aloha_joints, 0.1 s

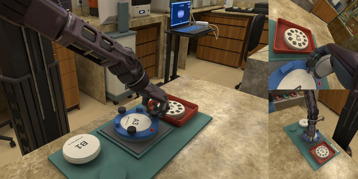R joints 87 42 -124 92 50 -23 52, 544 -146 66, 0 -1 -100, 87 50 -1, 14, tips 13 26 104, 25 52 104, 6 53 104, -8 34 53, -17 33 47. Torso joints 782. Base. Camera 700 -678 427, -34 82 -45, 92 39 0
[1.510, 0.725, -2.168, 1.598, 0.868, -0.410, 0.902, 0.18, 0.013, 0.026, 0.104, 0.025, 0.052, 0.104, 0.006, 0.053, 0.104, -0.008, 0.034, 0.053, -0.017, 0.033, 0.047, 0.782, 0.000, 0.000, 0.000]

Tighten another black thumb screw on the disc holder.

[1.429, 0.746, -2.036, 1.645, 0.727, -0.590, 1.102, 0.00, 0.018, 0.061, 0.085, 0.017, 0.033, 0.097, 0.004, 0.037, 0.097, -0.008, 0.034, 0.051, -0.017, 0.033, 0.045, 0.782, 0.000, 0.000, 0.000]
